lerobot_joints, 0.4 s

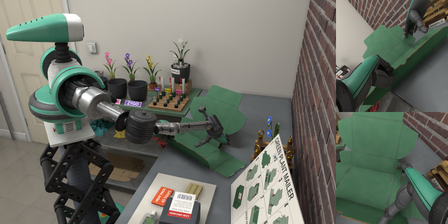R joints 67 66 -80 73 116 -48 -4, 536 -346 924, -21 47 -86, 98 13 -17, 96, tips 15 -36 106, 22 129 107, 3 132 107, -12 131 104, -31 125 84. L joints 42 -7 -84 86 -23 -88 82, 413 -197 910, 41 -3 -91, -91 4 -41, 0, tips 16 -41 123, 20 -54 125, 2 -49 124, -12 -47 121, -28 -49 109. Torso joints 331. Base. Camera -122 -1234 1650, 40 80 -45, 88 -47 -4
{"right_j1.pos": 67.1, "right_j2.pos": 65.6, "right_j3.pos": -80.0, "right_j4.pos": 73.2, "right_j5.pos": 115.8, "right_j6.pos": -47.6, "right_j7.pos": -3.9, "right_grip.pos": 100, "right_thumb_x.pos": 14.8, "right_thumb_y.pos": -36.4, "right_thumb_z.pos": 105.9, "right_index_x.pos": 21.8, "right_index_y.pos": 129.0, "right_index_z.pos": 107.3, "right_middle_x.pos": 2.7, "right_middle_y.pos": 132.4, "right_middle_z.pos": 107.2, "right_ring_x.pos": -12.5, "right_ring_y.pos": 130.6, "right_ring_z.pos": 104.3, "right_little_x.pos": -30.6, "right_little_y.pos": 124.9, "right_little_z.pos": 83.6, "left_j1.pos": 41.6, "left_j2.pos": -7.2, "left_j3.pos": -84.1, "left_j4.pos": 86.1, "left_j5.pos": -22.7, "left_j6.pos": -88.2, "left_j7.pos": 82.3, "left_grip.pos": 0, "left_thumb_x.pos": 16.4, "left_thumb_y.pos": -40.8, "left_thumb_z.pos": 123.3, "left_index_x.pos": 20.4, "left_index_y.pos": -53.5, "left_index_z.pos": 125.2, "left_middle_x.pos": 1.8, "left_middle_y.pos": -49.4, "left_middle_z.pos": 124.3, "left_ring_x.pos": -12.0, "left_ring_y.pos": -46.6, "left_ring_z.pos": 121.0, "left_little_x.pos": -28.0, "left_little_y.pos": -48.6, "left_little_z.pos": 109.2, "t1.pos": 330.7, "forward.pos": 0.0, "left.pos": 0.0, "turn_left.pos": 0.0}

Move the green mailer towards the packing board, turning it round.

{"right_j1.pos": 67.2, "right_j2.pos": 65.6, "right_j3.pos": -79.9, "right_j4.pos": 73.1, "right_j5.pos": 115.9, "right_j6.pos": -47.9, "right_j7.pos": -4.0, "right_grip.pos": 100, "right_thumb_x.pos": 14.7, "right_thumb_y.pos": -36.6, "right_thumb_z.pos": 105.8, "right_index_x.pos": 19.9, "right_index_y.pos": 130.1, "right_index_z.pos": 106.4, "right_middle_x.pos": 5.1, "right_middle_y.pos": 128.1, "right_middle_z.pos": 109.5, "right_ring_x.pos": -12.7, "right_ring_y.pos": 130.4, "right_ring_z.pos": 105.0, "right_little_x.pos": -30.5, "right_little_y.pos": 125.0, "right_little_z.pos": 83.4, "left_j1.pos": 43.3, "left_j2.pos": -10.5, "left_j3.pos": -86.4, "left_j4.pos": 82.0, "left_j5.pos": -21.2, "left_j6.pos": -90.7, "left_j7.pos": 86.1, "left_grip.pos": 0, "left_thumb_x.pos": 18.4, "left_thumb_y.pos": -77.8, "left_thumb_z.pos": 101.3, "left_index_x.pos": 19.3, "left_index_y.pos": -30.1, "left_index_z.pos": 113.0, "left_middle_x.pos": 5.4, "left_middle_y.pos": -38.3, "left_middle_z.pos": 117.8, "left_ring_x.pos": -11.2, "left_ring_y.pos": -42.9, "left_ring_z.pos": 119.1, "left_little_x.pos": -27.9, "left_little_y.pos": -48.6, "left_little_z.pos": 109.2, "t1.pos": 330.6, "forward.pos": -0.1, "left.pos": -0.2, "turn_left.pos": 0.0}
